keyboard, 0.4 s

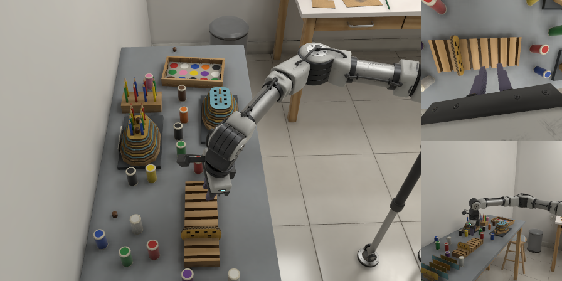R -5 906 690, -18 97 15, -21 -19 96, 22. Base. Camera 1032, 0 72 69, 100 0 0

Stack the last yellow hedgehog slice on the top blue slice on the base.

> a13 f4 s61 k7 e9 l7
